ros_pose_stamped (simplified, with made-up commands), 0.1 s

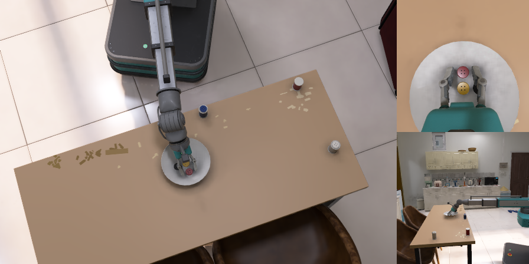R 895 257 774, 62 35 -71, 49 -87 -1, 33. Camera 1360 360 2656, -31 -4 -95, -13 99 -1
pose: {position: {x: 0.8945, y: 0.2573, z: 0.7741}, orientation: {x: -0.895, y: -0.231, z: -0.370, w: 0.099}}
gripper: {position: 0.0333}

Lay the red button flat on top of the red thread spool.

pose: {position: {x: 0.8947, y: 0.2575, z: 0.7693}, orientation: {x: -0.901, y: -0.233, z: -0.354, w: 0.094}}
